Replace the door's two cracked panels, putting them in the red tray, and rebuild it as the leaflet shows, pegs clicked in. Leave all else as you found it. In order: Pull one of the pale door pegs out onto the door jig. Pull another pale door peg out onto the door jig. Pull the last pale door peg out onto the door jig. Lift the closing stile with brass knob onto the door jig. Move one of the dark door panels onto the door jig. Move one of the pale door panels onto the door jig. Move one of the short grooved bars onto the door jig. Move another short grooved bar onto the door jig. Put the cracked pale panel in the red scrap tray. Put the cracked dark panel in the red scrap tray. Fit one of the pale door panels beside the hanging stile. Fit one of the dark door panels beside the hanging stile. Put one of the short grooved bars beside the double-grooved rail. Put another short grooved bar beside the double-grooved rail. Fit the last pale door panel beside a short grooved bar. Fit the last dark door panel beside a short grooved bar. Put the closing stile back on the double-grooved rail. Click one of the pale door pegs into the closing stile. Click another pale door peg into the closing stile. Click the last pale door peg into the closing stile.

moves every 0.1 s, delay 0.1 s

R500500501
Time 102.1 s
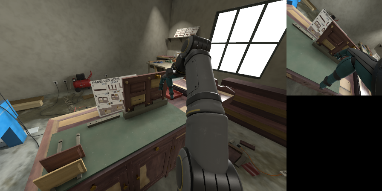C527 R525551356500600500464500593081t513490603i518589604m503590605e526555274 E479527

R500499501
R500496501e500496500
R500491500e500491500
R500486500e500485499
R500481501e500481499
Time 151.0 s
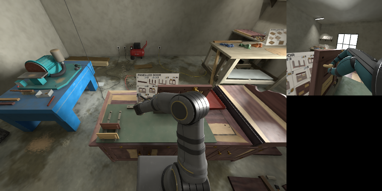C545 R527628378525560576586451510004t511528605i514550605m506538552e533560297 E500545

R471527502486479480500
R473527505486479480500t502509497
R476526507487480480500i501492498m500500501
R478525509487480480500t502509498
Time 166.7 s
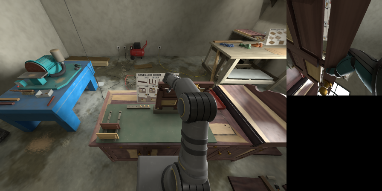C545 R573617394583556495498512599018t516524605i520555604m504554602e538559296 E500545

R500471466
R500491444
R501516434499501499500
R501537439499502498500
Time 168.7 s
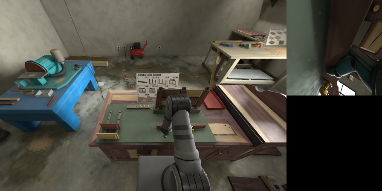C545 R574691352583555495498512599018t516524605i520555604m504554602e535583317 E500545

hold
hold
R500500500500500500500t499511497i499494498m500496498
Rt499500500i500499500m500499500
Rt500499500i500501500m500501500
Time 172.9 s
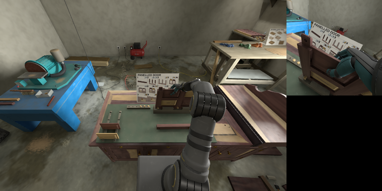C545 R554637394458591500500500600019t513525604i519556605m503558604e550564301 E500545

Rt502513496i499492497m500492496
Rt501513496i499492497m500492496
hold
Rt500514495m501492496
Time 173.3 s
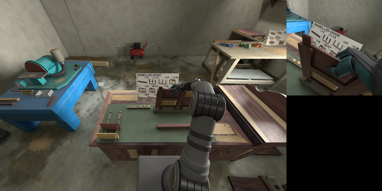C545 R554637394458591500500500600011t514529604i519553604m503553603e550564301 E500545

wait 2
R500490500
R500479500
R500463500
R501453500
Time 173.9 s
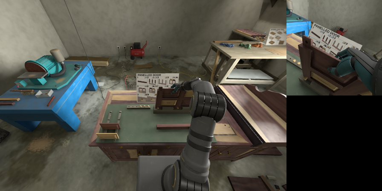C545 R554635394458591499500500600011t514529604i519553604m504553602e549564300 E500545

R501446500
R501445497
R501453482
R498465464
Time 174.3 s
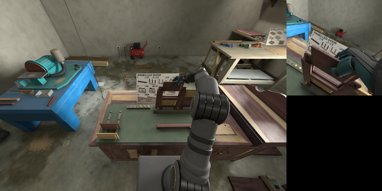C545 R554619394458591500500500600011t514529604i519553604m504553602e547560297 E500545

R486485450499501499500
R472504448498502498500
R453520462496502496500
R440529480495502495500
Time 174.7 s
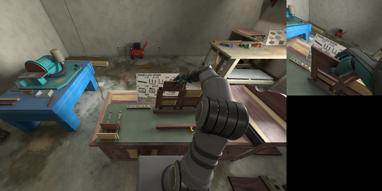C545 R550609379459591500501501600011t514529604i519553604m504552602e543552282 E500545

R432533494495502495500
R431534499495503495500
R431533501496502496500
R431533503497502497500
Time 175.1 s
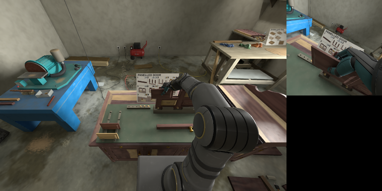C545 R528620374464593496505506600011t514529604i519553604m504552602e539550276 E500545

R431533506
R432533507500500501500
R432532509501499502500
R433532511501498503500
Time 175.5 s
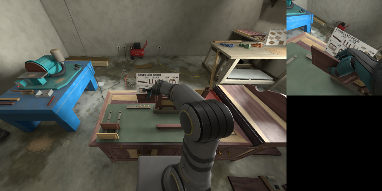C545 R503632375467594494506509599011t514529604i519553604m504552602e533553283 E500545

R433533512501498503500
R434533513502498504500
R434533513502498504500
R434532514503498504500
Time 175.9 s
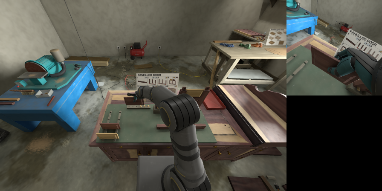C545 R478644379464593494503508600011t514529604i519553604m504552602e522560293 E500545

R434532514503498504500
R434533514503498505500
R436533514502498505500
R440535513502498504500
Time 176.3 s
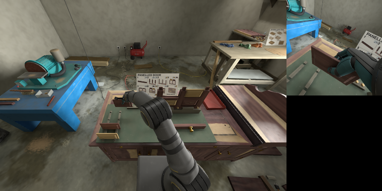C545 R454656384460591495500505600011t514529604i519553604m504552602e508573301 E500545

R452539510502498503500
R466543507502499503500
R483540505
R494532503
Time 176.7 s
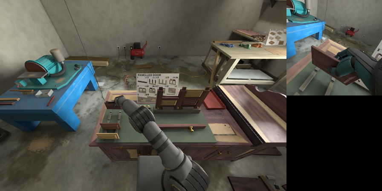C545 R435670388457590495497504600011t514529604i519553604m504552602e497592305 E500545

R501518502
R502507501
hold
hold
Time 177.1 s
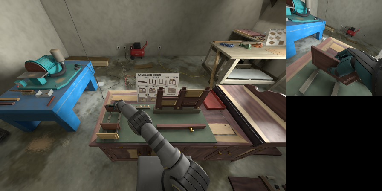C545 R433679388456589496498503600011t514529604i519553604m504552602e495599307 E500545

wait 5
R502498500
hold
hold
hold
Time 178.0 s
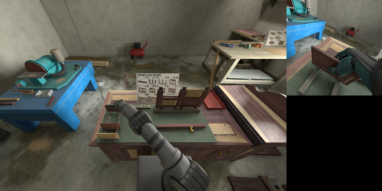C545 R433679388455589496498503600011t514529604i519553604m504552602e496599307 E500545

R501501500498498500500
R502502500497497500500
R502504501497497501500
R501506500
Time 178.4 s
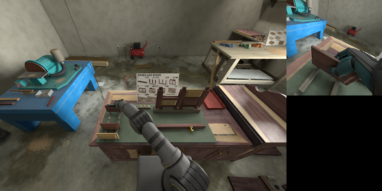C545 R434680388456589493495505600011t514529604i519553604m504552602e497600308 E500545

R501507500
R501508500
R501508500
R501507500
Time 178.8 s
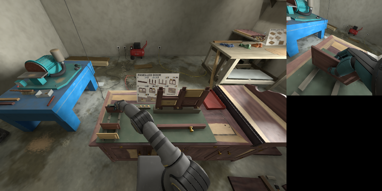C545 R434683388455589492494506600011t514529604i519553604m504552602e498602310 E500545

R501505500
hold
hold
hold
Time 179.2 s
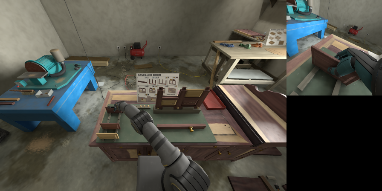C545 R434685389455589492495506600011t514529604i519553604m504552602e498604310 E500545

Rt500511496i500495498m500495497
Rt500504499i500498499m500498499
Rt500499500i500501500m500501500
Rt500499500i500501500m500501500
Rt500499500i500502500m500502500
Rt500498500i500503500m500502500
Rt500496500i500504501m500504501
Rt500495500
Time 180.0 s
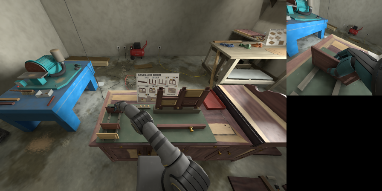C545 R433684389455589492495506600015t513527604i519555604m504554602e498604310 E500545

Rt500494500m501503502
Rt500495500i501502500m501502502
Ri501502500m501502502
hold
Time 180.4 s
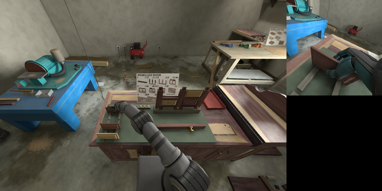C545 R434684389455589492495506600025t513521604i519558605m504558604e498604310 E500545

hold
Rm500501500
R501497500
R501486500
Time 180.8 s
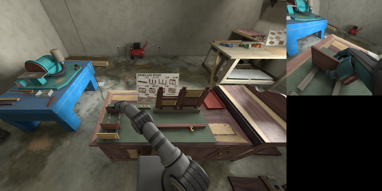C545 R434684389455589492495506600029t513519604i520560605m505560605e498604310 E500545

R502472500
R505460499500500499500t500499500
R511456497
R529460494499500497500
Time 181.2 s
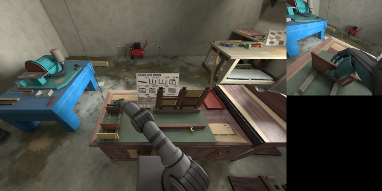C545 R434677388455589492495506600029t513518604i520560605m505561605e498598309 E500545

R548466491499500495500
R563472488499500493500
R569476486499500492500
R571478486499500492500
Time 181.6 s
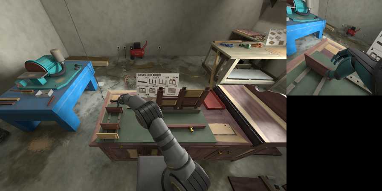C545 R445665386458591492495506600030t513518604i520560605m505561605e506580305 E500545

R572479486499500492500
R572479486499500492500
R572479486499500492500
R572479486499500492500
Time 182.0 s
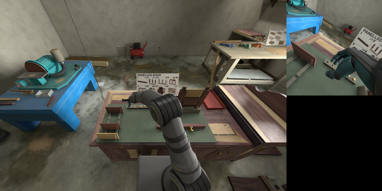C545 R473656381468594492496507600030t513518604i520560605m505561605e518566300 E500545

R572479487499500492500
R572479489499500493500
R572479491499500493500
R573480493500500493500
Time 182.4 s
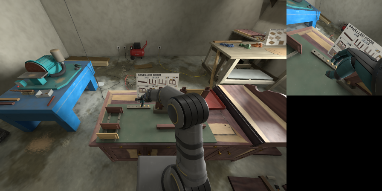C545 R496650376476597492497508600030t513518604i520560605m505561605e530557292 E500545

R573480495500500494500
R573479496501500494500
R573479498501500495500
R572479499501500495500
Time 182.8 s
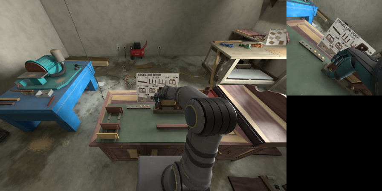C545 R525641374484598493498507600030t513518604i520560605m505561605e539553284 E500545

R572479501502501495500
R572479501502501495500
R572479501502501495500
R572479501502500496500e512503504
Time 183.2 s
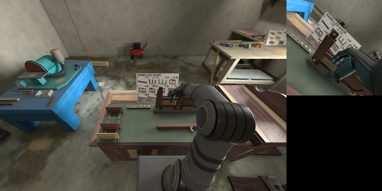C545 R551634374490599495499505600030t513518604i520560605m505561605e544552281 E500545

R572479502502500496500
R572480502502500496500
R571480503502501495500
R565482512502501496500
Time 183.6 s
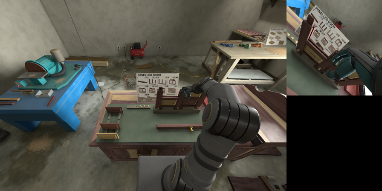C545 R577626374495600497499503600030t513518604i520560605m505561605e550553283 E500545

R555485523502501496500
R537491537
R519498546501500498500
R505510543
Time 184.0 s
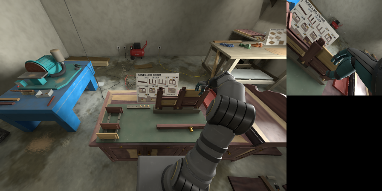C545 R597621381499600499500501600030t513518604i520560605m505561605e558560291 E500545

R500521533
R499529518
R499532508
R499531502
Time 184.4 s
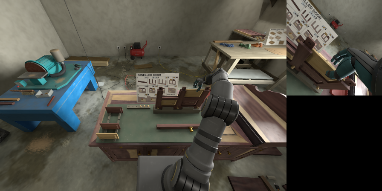C545 R599626393500600499500501600030t513518604i520560605m505561605e561569301 E500545

R499526500
R499516500
R500507500
hold
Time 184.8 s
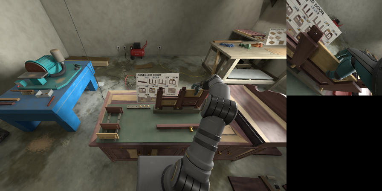C545 R599636394500600500500500600030t513518604i520560605m505561605e563571302 E500545

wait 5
R499500500
hold
hold
hold
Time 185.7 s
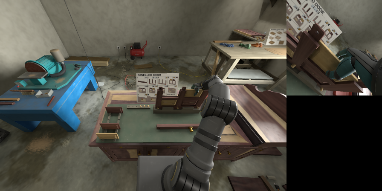C545 R598637394500600500500500600030t513518604i520560605m505561605e563571302 E500545

Rt500505500i498496500m498495500
Rt500507501i499494499m498493499
Rt501512498i499492498m499492497
Rt501513498i500492498m500492497
Rt502514496i500492497m500492496
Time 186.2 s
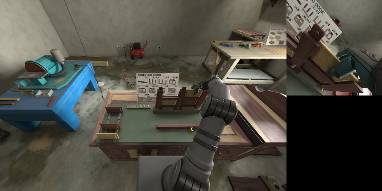C545 R598637394500600500500500600020t513523605i519556604m503556604e563571302 E500545

Rt501514496i500492497m500492496
Rt501514495
Rt500515495i499492497m501493497
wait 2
R500490500
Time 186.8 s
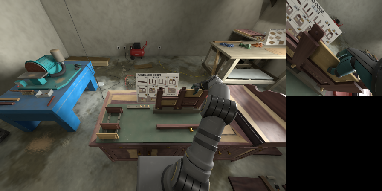C545 R598637394500600500500500600011t513528604i519552603m504552602e563571302 E500545

R500480500
R500464500
R500453500
R500446500
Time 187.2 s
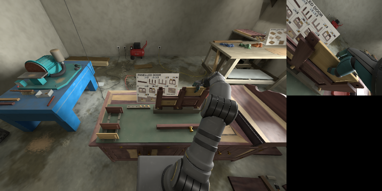C545 R598629394500600500500500600011t513528604i519551603m504552602e562569302 E500545

R500446497
R501454483
R498464466
R487482451499500500500
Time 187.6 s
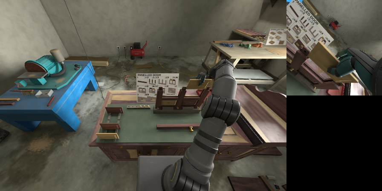C545 R598611390500600500500500600011t513528604i519551603m504551602e560567299 E500545

R472499448
R453515462497499501500
R438522479495499501500
R430526493494499501500
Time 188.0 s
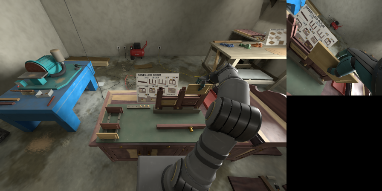C545 R587611375500600499500501600011t513528604i519551603m504551602e552554284 E500545

R428526497495499501500
R428526498495499501500
R428525498495499500500
R428525498495499500500
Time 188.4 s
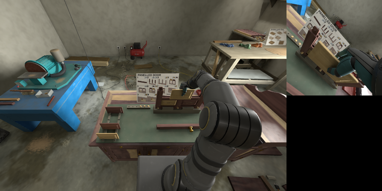C545 R562620373499600492499508600011t513528604i519551603m504551602e544551279 E500545

R429525498496499500500
R429525498496500501500
R429525499497500501500
R429525498497500501500
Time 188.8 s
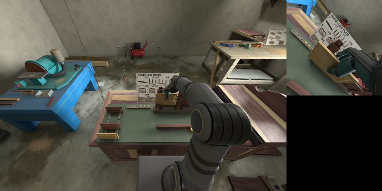C545 R536630372499599487498513599011t513528604i519551603m504551602e539551279 E500545

R429525498
R429525497
R429524498
R429524498501500501500
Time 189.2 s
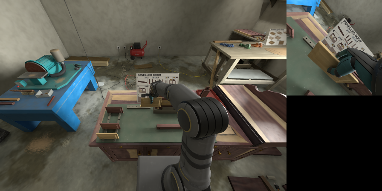C545 R513638372499599485498515599011t513528604i519551603m504551602e533553284 E500545

R429525498502500501500
R429525497503500501500
R430525497504500501500
R430524497504500501500
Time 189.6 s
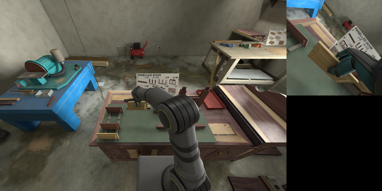C545 R484648371499599487498513599011t513528604i519551603m504551602e522558290 E500545

R430524497504500501500
R430525497504500501500
R430525497504500501500
R431526497504500501500
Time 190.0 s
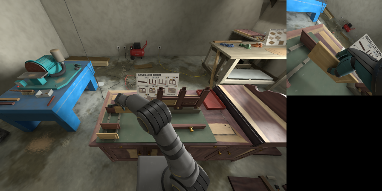C545 R459657370498600491498509600011t513528604i519551603m504551602e507567294 E500545

R434527497504500501500
R448534498
R464539499502500501500
R482538500
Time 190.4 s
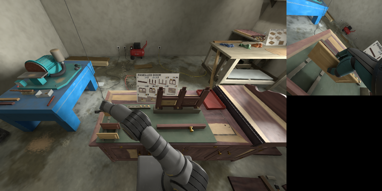C545 R437669369498600495498505600011t513528604i519551603m504551602e493583295 E500545

R492531501
R499518501
hold
R502500501
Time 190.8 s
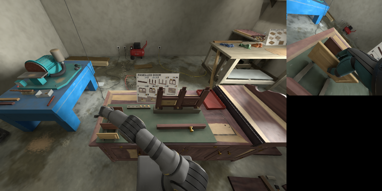C545 R433679369498600496498504600011t513528604i519551603m504551602e488594297 E500545

hold
hold
R501499500
R501499500
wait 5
R502499500
hold
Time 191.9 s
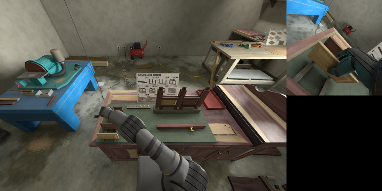C545 R433679369497600496498504600011t513528604i519551603m504551602e488594297 E500545

hold
hold
R500500504499501499500
R500501507498501498500
R501504507497501498500
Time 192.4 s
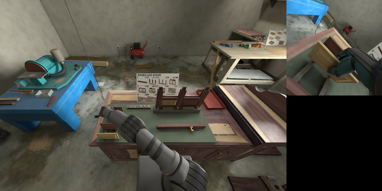C545 R433679369497600496498504600011t513528604i519551603m504551602e488594297 E500545

R501506504
R501508501
R501508500
R501508500
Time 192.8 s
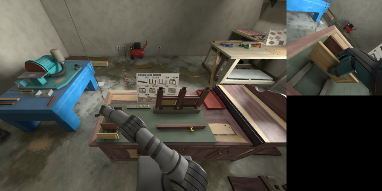C545 R433681371500600493499507600011t513528604i519551603m504551602e489598299 E500545

R501508500
hold
hold
hold
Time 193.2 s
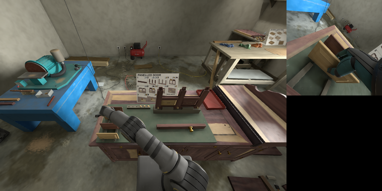C545 R433683371499600493499507600011t513527604i519551602m504551602e488600300 E500545

R501501498
R501496496500501500500
R501491495
R501487495
R501489496
